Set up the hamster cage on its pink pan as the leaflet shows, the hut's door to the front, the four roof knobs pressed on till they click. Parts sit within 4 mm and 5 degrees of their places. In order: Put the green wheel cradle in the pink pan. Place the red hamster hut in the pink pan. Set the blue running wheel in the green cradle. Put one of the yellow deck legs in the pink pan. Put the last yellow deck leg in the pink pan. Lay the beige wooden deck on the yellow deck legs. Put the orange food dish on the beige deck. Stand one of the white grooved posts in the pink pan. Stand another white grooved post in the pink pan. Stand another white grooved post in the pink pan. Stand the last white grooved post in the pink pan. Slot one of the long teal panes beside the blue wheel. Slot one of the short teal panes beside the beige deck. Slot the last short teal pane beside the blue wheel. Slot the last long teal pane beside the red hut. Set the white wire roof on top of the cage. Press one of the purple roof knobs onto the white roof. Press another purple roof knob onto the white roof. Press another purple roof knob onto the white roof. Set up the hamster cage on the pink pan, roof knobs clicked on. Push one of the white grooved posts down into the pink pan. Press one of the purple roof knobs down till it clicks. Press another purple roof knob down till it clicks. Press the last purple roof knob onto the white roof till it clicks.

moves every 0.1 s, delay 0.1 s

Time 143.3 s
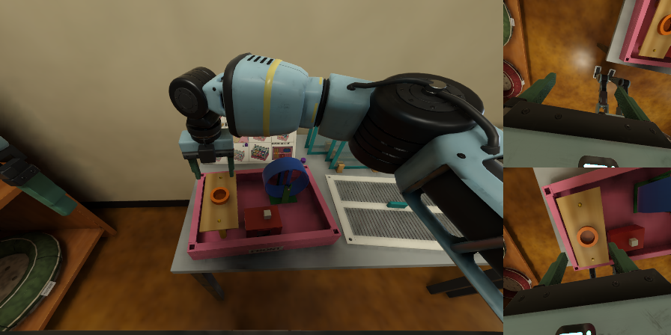C545 R474585330500600501599500510077e545528299 L415556287501600502600499501110e357532245 E500545

R500500500e499491497 Le498487493
Re499491496 L500501499e498486492
R500502500e498490495 Le498484491
Re497490494 Le499484491
Re496491493 Le499483492
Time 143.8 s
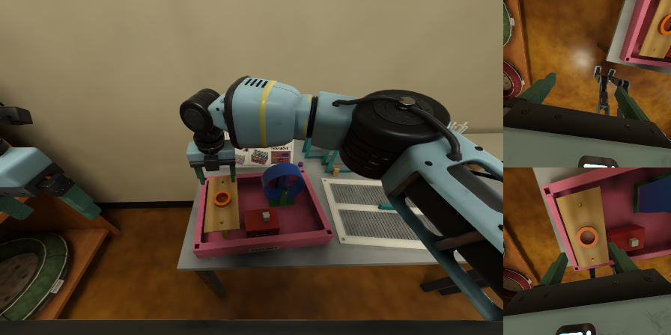C545 R474597335500600501599500510077e544534302 L415567291501600502600499501110e356536246 E500545

Re495490492 Le500481492
Re495491491 Le500482492
Re494491490 L500500499e500483493
R500500500500500501500e493491488 Le501483493
R499500500e490491485 L500499500500500499500e502481493
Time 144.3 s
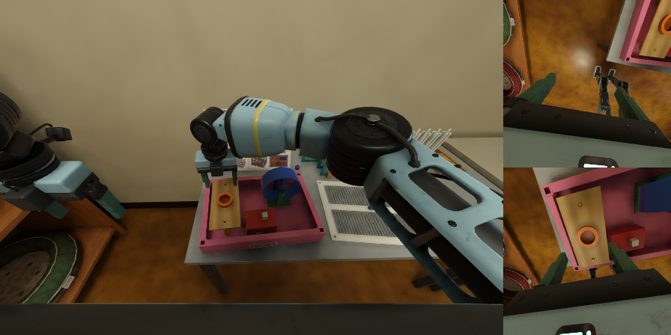C545 R474609343500600501599500510077e541541305 L415580300501600502600499501110e356539250 E500545

R499499500e487491482 L501499500e502480492
R500500500e489495485 Le502485495
Re493497490 L500500500e502491497
R501501500 Le501496498
R500497501501500500500 L500497500
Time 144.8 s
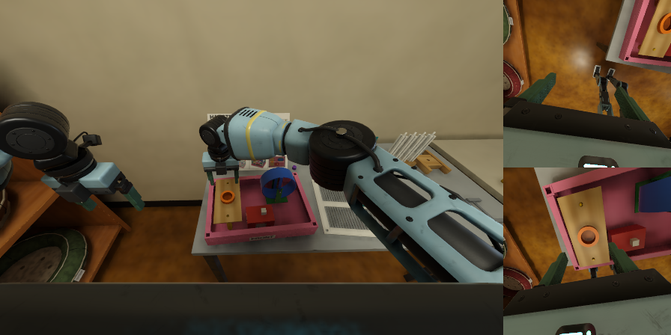C545 R474619353499600500599501510077e535548308 L415590310501600501600499501110e357542258 E500545

hold
hold
L500499500
hold
R500499500 L500499500
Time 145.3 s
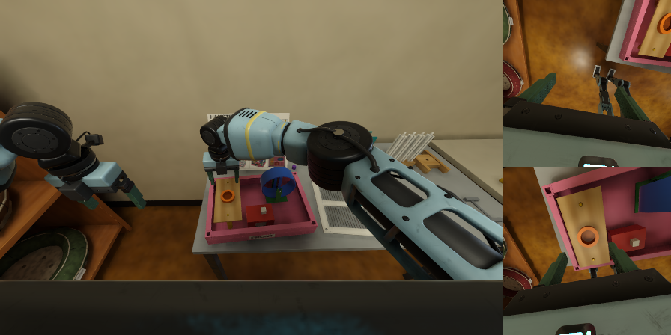C545 R474619354499600501599501510077e536548308 L415590310501600502600499501110e357542258 E500545

B501498500
B502493500
B503487501
B505481502
B507475502
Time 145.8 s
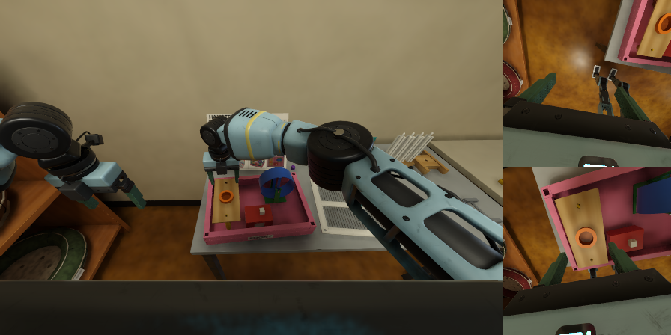C545 R474619354499600501599501510077e537548309 L416590310502600502600498501110e359542258 E500545

B509471502
B509468502
B510466503
B510466503
B509467502
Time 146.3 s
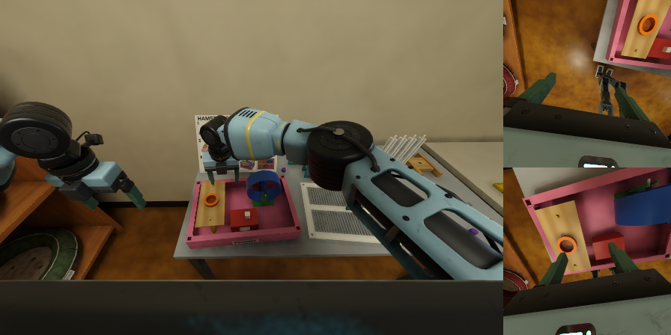C545 R474619354499600501599501510077e537548309 L415589310501600502600499501110e359542258 E500545

B509469502
B508472502
L499500500 B507477502
B505483501
B503489501
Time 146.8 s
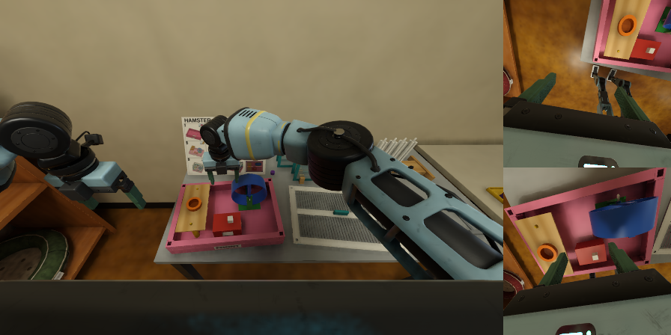C545 R474619354499600501599501510077e536548309 L415589310501600502600499501110e357542258 E500545

B501494501
B504496500
B513493500
B523486500
B533479499
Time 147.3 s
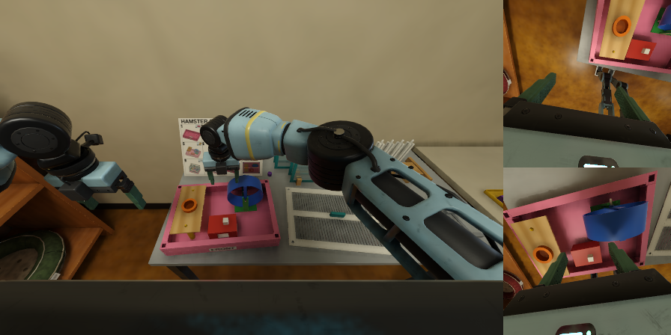C545 R474618354499600502599501510077e538548312 L416589311502600502600498501110e359542261 E500545

B541473499
B548469500
B551467500
B553466499
B553467499
